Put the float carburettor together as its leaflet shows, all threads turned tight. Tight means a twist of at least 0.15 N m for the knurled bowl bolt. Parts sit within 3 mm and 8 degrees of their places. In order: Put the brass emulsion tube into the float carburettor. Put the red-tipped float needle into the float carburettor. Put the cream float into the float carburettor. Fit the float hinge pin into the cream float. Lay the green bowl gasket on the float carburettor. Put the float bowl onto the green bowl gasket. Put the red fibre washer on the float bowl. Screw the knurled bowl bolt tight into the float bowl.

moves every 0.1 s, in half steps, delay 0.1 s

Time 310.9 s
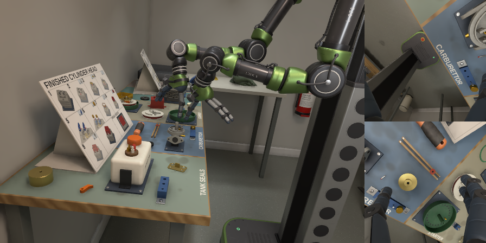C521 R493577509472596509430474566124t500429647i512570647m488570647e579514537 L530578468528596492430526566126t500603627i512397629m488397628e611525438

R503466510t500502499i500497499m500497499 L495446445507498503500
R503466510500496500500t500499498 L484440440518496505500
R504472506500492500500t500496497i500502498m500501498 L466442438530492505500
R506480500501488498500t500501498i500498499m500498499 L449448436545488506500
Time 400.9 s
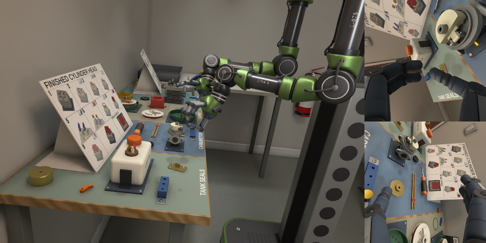C521 R511569517438537430447415502122t500430647i512569648m488569648e622528548 L510574455424546454544588516011t500515630i512487630m488487630e619528434

R462480539473540419500t500498497i500500498m500500498 L540442389456552430500
R462482539473544419500t500495497i500502498m500502498 L544456378452562428500
R462482539474548422500t500501499i500498499m500498499 L549464371452568428500
R462484539477552425500t500504500i500496500m500496500 L550468367454572429500
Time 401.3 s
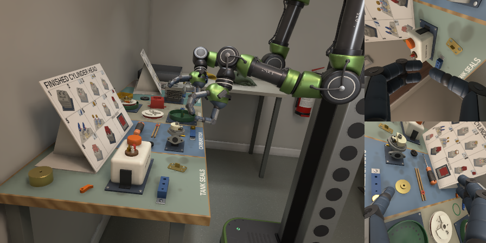C521 R505566523443552436421445526114t500434646i512565647m488564647e608527550 L515564440431561461570569485011t500515630i512487630m488487630e621528435

R462484539478556428500m500496500 L549470371460574429500
R462486539480560428500t500503500i500496500m500496500 L547472377466574427500
R461486541483564427500t500503500m500496500 L545474382473576425500
R461486541483566427500t500507500i500496500m500496500 L541474385477578425500
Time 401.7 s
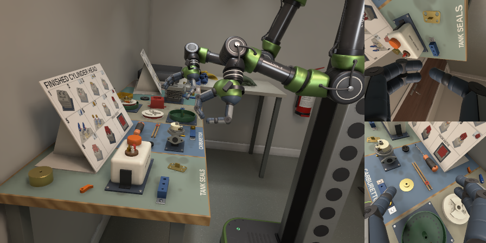C521 R499564529449566445418482554105t500438646i512561647m488560647e597525553 L522560421443577471575534444011t500515630i512487630m488487630e625527436

R461486541486568430500t500503500i500496500m500496500 L540474383483582427500
R461484541487572433500t500506500i500492500m500496500 L539472380488588431500
R462484539490574436500t500503500i500496500m500496500 L542472377492592437500
R462484537493576440500t500507500i500496500m500496500 L543472375498596444500
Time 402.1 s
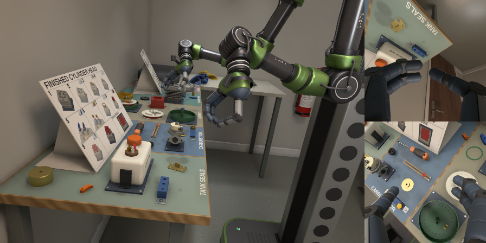C521 R492563536459580455442515580095t500443646i512555647m488555647e589522555 L528557404466593483551503414011t500515630i512487630m488487630e621528438

R461486536494578442500t500503500i500496500m500496500 L542472377502596449500
R460486538497582445500t500506500m500495500 L540474383506592457500
R460486538500584449500t500503500i500496500m500495500 L533478401506576466500
R460486538503586452500t500507499i500496500m500495500 L526484424505558476500
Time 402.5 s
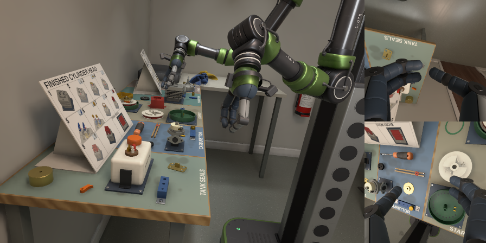C521 R486561542471590467486530594084t500449646i512550647m488550647e584520557 L534553387489599496502497400011t500515630i512487630m488487630e615528438

R460484538506586455500t500503500i500496500m500495500 L518488453501536485500
R460486538507588458500t500504498i500492495m500495498 L511492476501520492500
R462486539510590463500t500505495i500495498m500495496
R459486540513590466500t500505494i500494493m500495493
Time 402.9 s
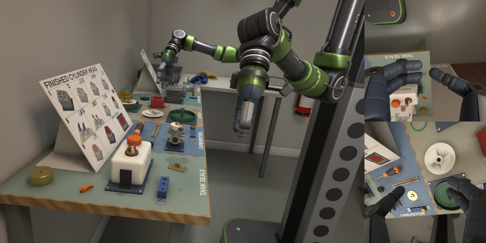C521 R481560548481596479530526592075t500454646i512546647m488545647e580518557 L538551377499600500478500402011t500515630i512487630m488487630e611528436

R462486539516588470500t500505493i500495493m500496493
R463486535518582475500t500504500i500497500m500498500
R470488527516568480500t500512497i500492499m500492499 L502500501
R478490519514552486500t500503499i500498499m500497499
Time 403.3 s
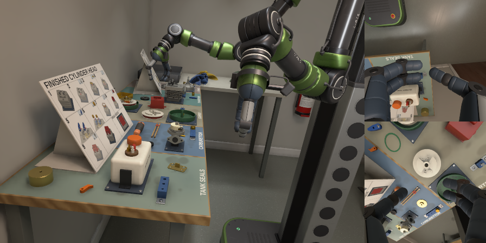C521 R474558555494600493576509565060t500461639i512537639m488538640e575515556 L538551377500600501476500403011t500515630i512487630m488487630e610528436

R487492512509532493500t500507497i500494497m500493497
Rt500510496i500492497m500492497
Rt500495500i500505500m500504500
R502498501500502500500t500491499i500506499m500506499
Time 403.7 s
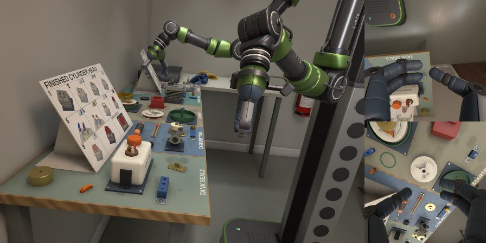C521 R471557558500600500589500546044t500470637i512531638m488531638e572513555 L538551377500600500476500403011t500515630i512487630m488487630e611528436

Rt500490500
R502500501
hold
B506502500
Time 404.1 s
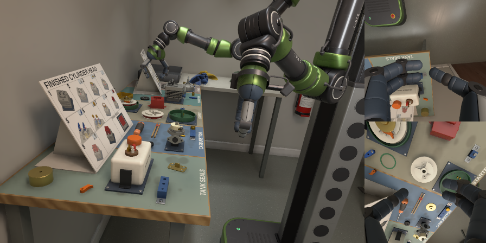C521 R471557558500600500589500546057t500462636i512536637m488536637e572513554 L538551377500600500476500403011t500515630i512487630m488487630e611528436

B517506500
R500500500 B530510500
B540513501
B547516501
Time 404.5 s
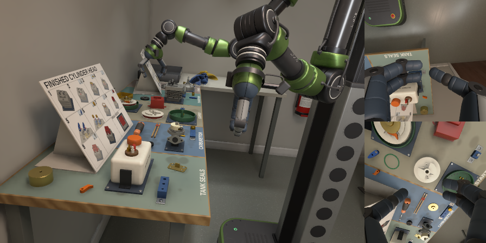C521 R466556557499600500589501546058t500462636i512537637m488537637e565513553 L533550376499600500476500403011t500515630i512487630m488487630e604528434

B550517501
B549516500
B544515500
B536512500
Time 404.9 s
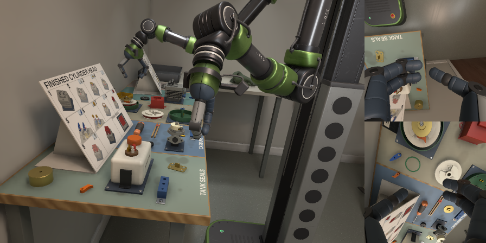C521 R443557550500600500589500546058t500462636i512537637m488537637e545513548 L510552369500600501476501403011t500515630i512487630m488487630e584528429

B525509500
B513504500
hold
hold
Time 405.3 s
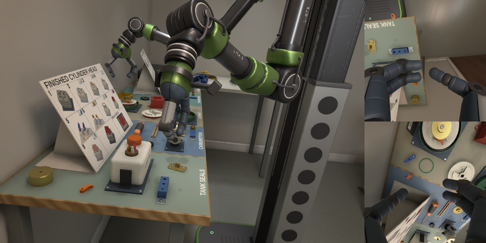C521 R432557547500600500589500546058t500462636i512537637m488537637e534514544 L499551366500600501476501403011t500515630i512487630m488487630e573528426

hold
hold
hold
hold
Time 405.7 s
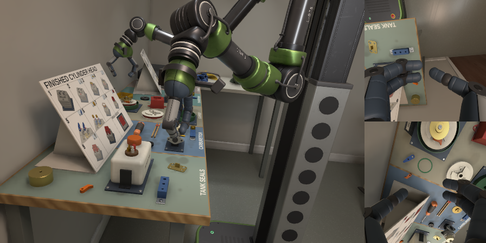C521 R433556548500600500589500546058t500462636i512537637m488537637e534513545 L501551367499600500476500403011t500515630i512487630m488487630e573528426

hold
hold
hold
R504498501 L504500501
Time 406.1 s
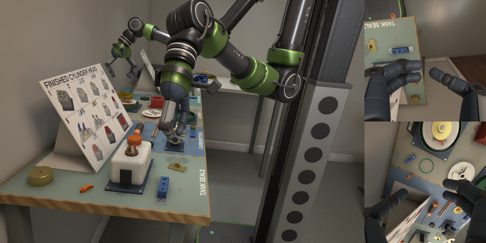C521 R432557547500600500589500546058t500462636i512537637m488537637e533513544 L499551367500600501476500403011t500515630i512487630m488487630e572528426

R502510501e496510500 L502510501e496512499
R500528500e496526500 L500528500e496528499
R500546500e497544501 L500546500e498544499
R502556501e498552499 L502556501e498554499
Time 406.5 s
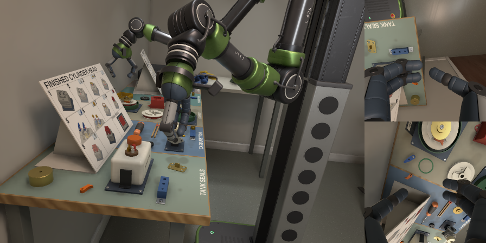C521 R432558547500600500589500546058t500462636i512537637m488537637e533515544 L500552367500600500476500403011t500515630i512487630m488487630e572529426

R502554501e497556501 L502554501e498558499
R504542501e497546501 L504542501e496548499
hold
hold
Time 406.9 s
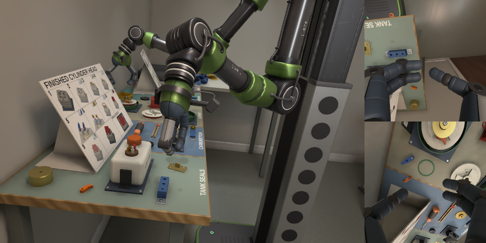C521 R432567547500600500589500546058t500462636i512537637m488537637e533523544 L500561367500600501476500403011t500515630i512487630m488487630e572537426

hold
hold
R504512500
R507528498
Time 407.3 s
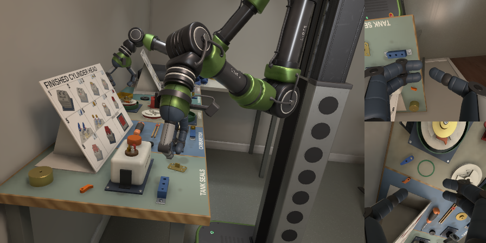C521 R432568548500600500589500546058t500462636i512537637m488537637e533525544 L500562367500600500476500403011t500515630i512487630m488487630e572539426

R510554497
R510576497
R508592497
R505598498
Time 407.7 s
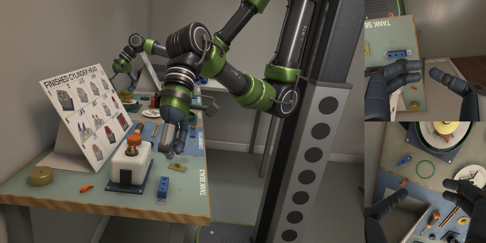C521 R433576547500600500589500546058t500462636i512537637m488537637e534525544 L500562367500600500476500403011t500515630i512487630m488487630e572539426

R504586500
R504566501
R504540501
hold
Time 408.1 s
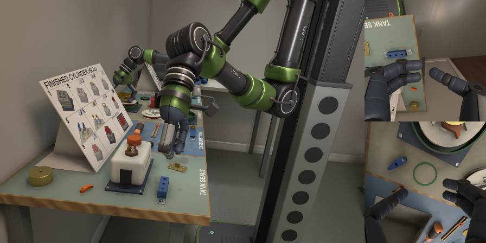C521 R434589547500600500589500546058t500462636i512537637m488537637e535526544 L500562367500600500476500403011t500515630i512487630m488487630e572539426

hold
hold
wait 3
R501498498
R501498496
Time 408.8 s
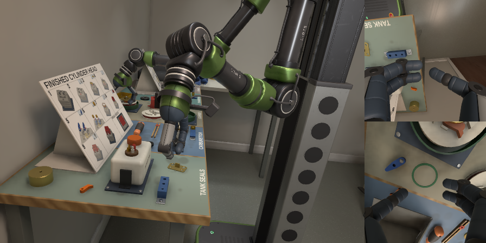C521 R434591547500600500589500546058t500462636i512537637m488537637e535526544 L500562367500600500476500403011t500515630i512487630m488487630e572539426

hold
hold
hold
hold
R501508503
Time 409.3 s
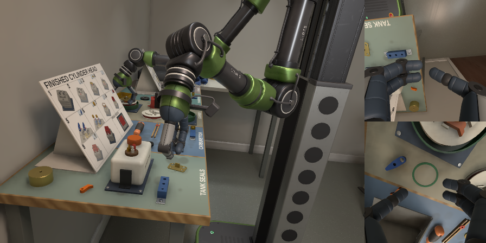C521 R434591546500600500589500546058t500462636i512537637m488537637e535526544 L500562367500600500476500403011t500515630i512487630m488487630e572539426

R501518503500502500500
R499534504
R498544506
R499548504
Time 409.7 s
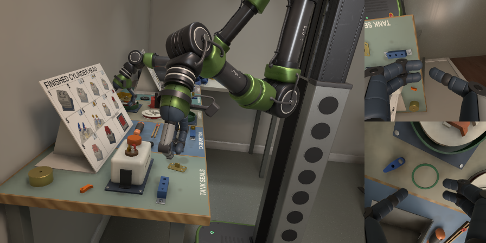C521 R433594547500600500589500545058t500462636i512537637m488537637e534525544 L500562367500600500476500403011t500515630i512487630m488487630e572539426

R499546504
R501542503
R502536501
R504528501
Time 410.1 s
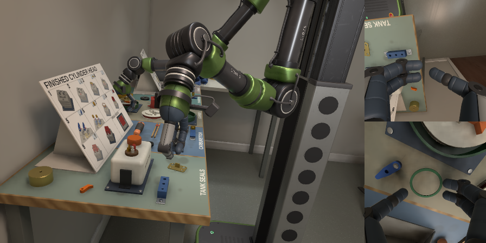C521 R433601547500600500589500545058t500462636i512537637m488537637e532524544 L500562367500600500476500403011t500515630i512487630m488487630e572539426

R502520501
hold
hold
hold
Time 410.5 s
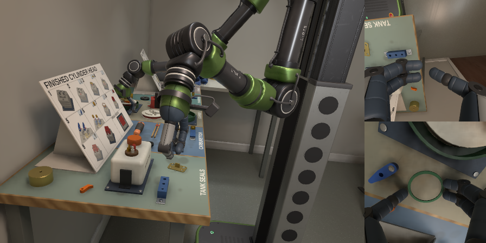C521 R433604547500600500589500545058t500462636i512537637m488537637e531523545 L500562367500600500476500403011t500515630i512487630m488487630e572539426

hold
R502504501
R502508501
R502510501t500499501
R502512501t500501498i500499499m500499499
R504514501t500503500i500497500m500497500
Rt500506498i500495499m500495499
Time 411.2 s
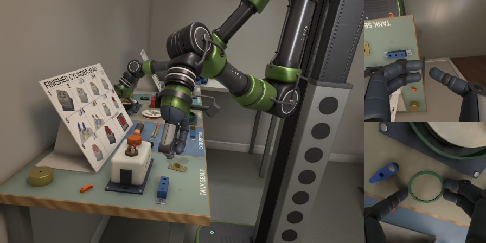C521 R433604547500600500589500545058t500463635i512537637m488538637e530522545 L500562367500600501476500403011t500515630i512487630m488487630e572539426

Rt500507498i500493499m500493499
Ri500494499
Ri500495499m500495499
Rt500502499i500496499m500496499
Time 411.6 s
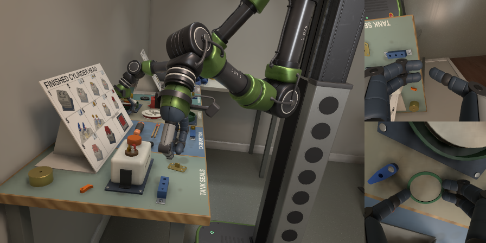C521 R433605547500600500589500545050t500468633i512535635m488535635e530522545 L500562367500600501476500403011t500515630i512487630m488487630e572539426

R503510499
Ri500496499m500496499
R503506499t500503499
R503502499
R503496499
R503488499
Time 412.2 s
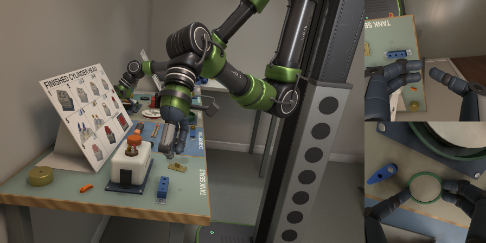C521 R433605547500600500589500545049t500468632i512534634m488534634e530522545 L500562367500600500476500403011t500515630i512487630m488487630e572539426

R503476499
R504460501
R504446501
R504438501
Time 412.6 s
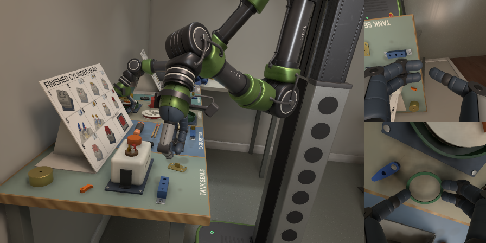C521 R433602547500600500589500545049t500468632i512534634m488534634e531523544 L500562367500600501476500403011t500515630i512487630m488487630e572539426

R502444501
R502456501
R502472501
hold
